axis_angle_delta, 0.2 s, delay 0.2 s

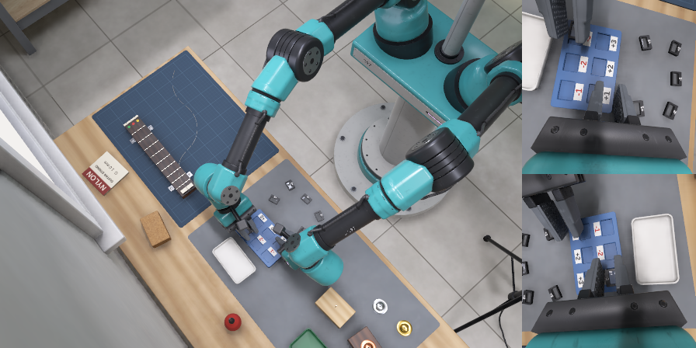R 809 -5 46, 2 66 -75, 100 -3 0, 19. L 750 79 31, -2 -70 -72, -100 3 -1, 20. Camera 1003 344 1482, -22 -29 -93, -73 68 -4

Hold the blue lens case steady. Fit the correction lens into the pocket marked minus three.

right position: 0.3 0.0 -0.7; rotation: 0.02 -0.58 -0.81 0.1; gripper: 1.4
left position: -0.1 -0.1 -0.2; rotation: 0.30 0.87 -0.40 0.3; gripper: 0.0
